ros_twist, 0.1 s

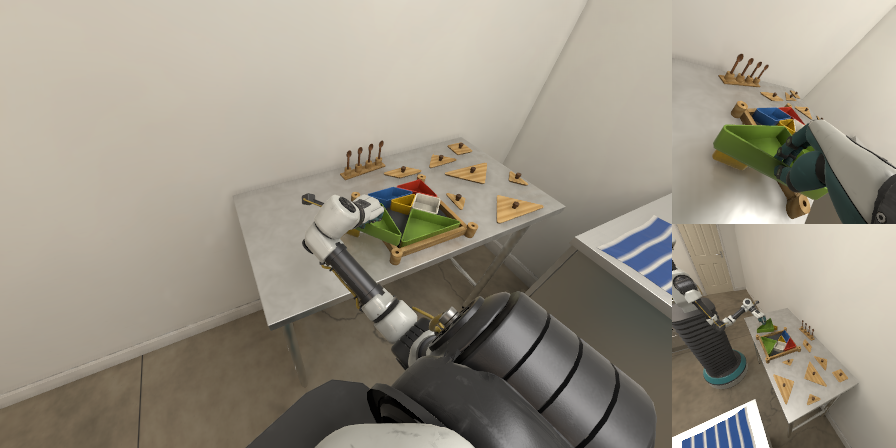R 417 -465 971, 6 -27 -96, 26 -93 28, 0, tips 14 39 124, 23 53 126, 6 54 125, -10 43 56, -22 42 51. Base. Head -40 46. Camera 54 -56 1530, 53 -44 -72, -64 -77 0

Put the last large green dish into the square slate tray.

twist: {linear: {x: 0.055, y: -0.174, z: -0.011}, angular: {x: -0.24, y: 0.02, z: -1.08}}
gripper: {position: 0.000}
thumb: {thumb_x: 0.000, thumb_y: 0.000, thumb_z: 0.000}
index: {index_x: 0.000, index_y: 0.000, index_z: 0.000}
middle: {middle_x: 0.000, middle_y: 0.000, middle_z: 0.000}
ring: {ring_x: 0.000, ring_y: 0.000, ring_z: 0.000}
little: {little_x: 0.000, little_y: 0.000, little_z: 0.000}
cmd_vel: {linear: {x: 0.000, y: 0.000}, angular: {z: 0.00}}
head: {pan: 0.00, tilt: 0.00}
